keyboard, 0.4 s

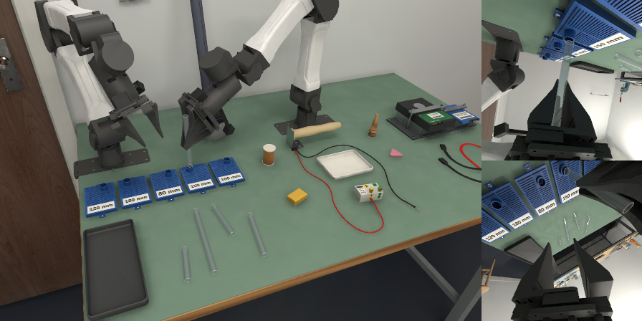R -193 461 691, 46 83 -32, 88 -37 29, 42. L -127 522 755, -69 50 -52, 60 -1 -80, 13. Camera 618, 1 60 80, 100 -2 0

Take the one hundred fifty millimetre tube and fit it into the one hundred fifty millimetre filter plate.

L> a2 f5 w1 x10
